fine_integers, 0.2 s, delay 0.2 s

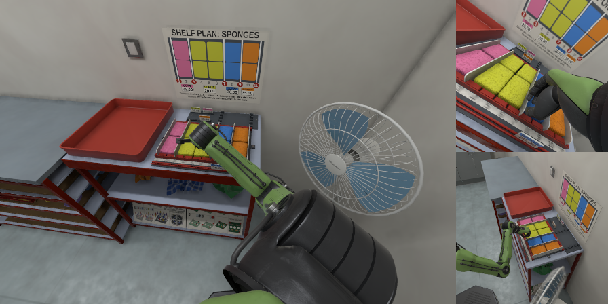R 519 -411 83, 8 -7 -99, 59 -80 10, 13, tips 15 33 124, 24 61 125, 7 61 125, -10 40 66. Base. Head -49 46. Camera 102 -61 618, 46 -52 -72, -75 -66 0
51879,-41058,8321,28989,9487,854,1285,1546,3292,12436,2357,6086,12507,651,6067,12519,-996,4016,6600,0,0,0,-8509,7983

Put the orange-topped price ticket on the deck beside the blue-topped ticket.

51923,-41058,8272,28999,9494,835,1303,1548,3223,12430,2356,6093,12506,649,6074,12517,-998,4016,6611,10784,-116,-224,-8498,7982
